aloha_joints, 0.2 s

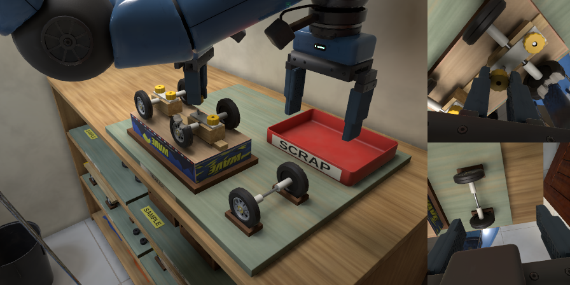R joints 15 25 84 0 -109 -17, 562 -346 1025, 0 0 -100, 4 -100 0, 94. L joints -31 28 70 0 -97 157, 527 -55 972, 0 0 -100, -81 -59 0, 25. Torso joints 831. Base. Camera 190 -615 1248, 48 71 -52, 82 -57 -3
[-0.545, 0.486, 1.214, -0.001, -1.697, 2.741, 0.26, 0.265, 0.437, 1.462, 0.004, -1.901, -0.300, 1.00, 0.831, 0.000, 0.000, 0.000]

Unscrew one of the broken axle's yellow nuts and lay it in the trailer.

[-0.522, 0.491, 1.214, 0.000, -1.702, 2.361, 0.20, 0.265, 0.437, 1.461, 0.004, -1.901, -0.300, 1.00, 0.831, 0.000, 0.000, 0.000]
